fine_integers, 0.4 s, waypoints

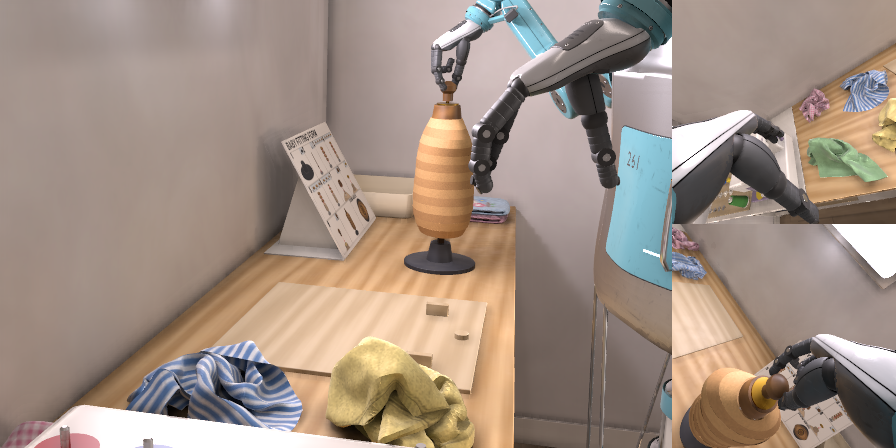R 220 -696 1181, 0 0 -100, 100 -6 0, 4, tips -2 34 124, 32 62 125, 6 44 70. L 409 319 1169, 0 0 -100, -100 0 0, 96, tips 15 12 123, 21 -106 124, 4 -106 125. Base. Camera 685 982 1289, -13 -96 -24, -99 13 2
22033,-69583,118129,-22803,-21564,53,416,-192,3408,12440,3207,6215,12454,625,4433,7005,40909,31932,116868,22213,-22210,-21,9600,1516,1198,12310,2121,-10566,12424,410,-10620,12530,0,0,0

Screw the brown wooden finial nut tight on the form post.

22031,-69583,118127,-22804,-21563,51,0,996,3968,12340,2397,5522,12183,624,4433,6928,40978,31912,116806,22216,-22213,3,9600,1514,1198,12310,2122,-10566,12424,410,-10620,12530,9,9,5
